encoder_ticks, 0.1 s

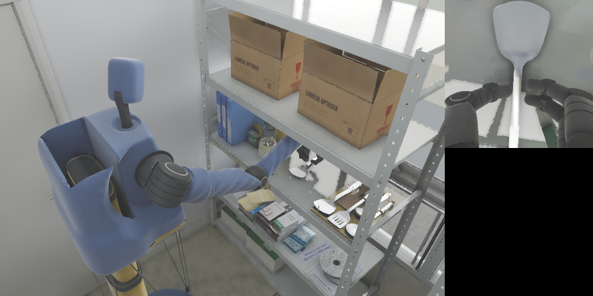R joints 54 -7 -10 46 23 -103 -109, 1049 -95 1033, -3 1 -100, -13 99 2, 22, tips 0 -23 158, 15 21 160, -15 21 160. Torso joints 930. Base. Camera -280 -1053 2371, 46 64 -62, 80 -60 -3
2667,1973,1935,2574,2314,872,804,22,0,-23,158,15,21,160,-15,21,160,930,0,0,2048

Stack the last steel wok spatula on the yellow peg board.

2666,1972,1936,2574,2313,875,804,22,0,-24,158,15,22,160,-15,22,160,930,0,0,2048
